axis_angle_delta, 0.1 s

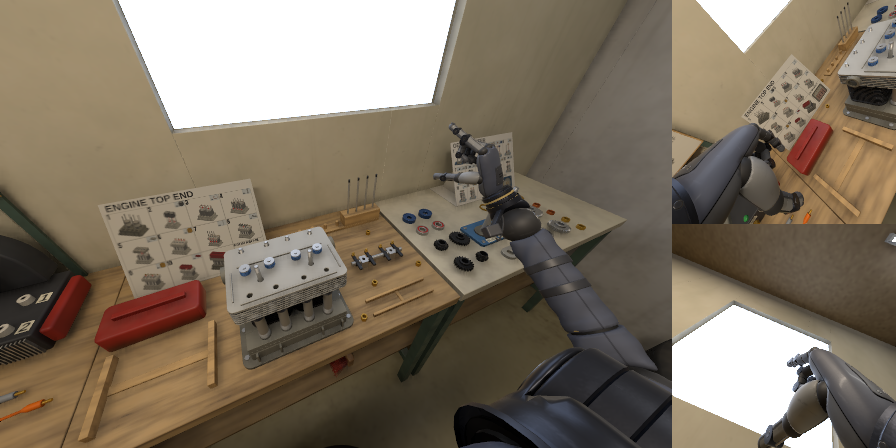R 501 -473 423, 95 31 0, 1 -3 100, 72, tips 15 -12 123, 15 106 124, 6 44 74, -10 40 66, -21 39 60. L 470 371 351, -1 0 -100, -91 42 1, 43, tips 15 -7 125, 15 -87 126, 6 -43 74, -10 -40 66, -22 -39 60. Base. Head -23 39. Camera 129 -34 624, 72 -31 -63, -39 -92 0

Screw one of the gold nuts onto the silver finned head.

right position: 3.3 2.8 -2.9; rotation: 0.11 0.93 -0.37 10.8; gripper: 7.2; thumb: 0.1 0.0 0.0; index: 0.0 0.0 0.0; middle: 0.0 0.0 0.0; ring: 0.0 0.0 0.0; little: 0.1 0.0 0.0
left position: 0.0 0.0 0.0; gripper: 4.2; thumb: 0.0 0.0 0.0; index: 0.0 0.0 0.0; middle: 0.0 0.0 -0.1; ring: 0.0 0.1 -0.1; little: 0.0 0.0 0.0
head: 0.2 0.1
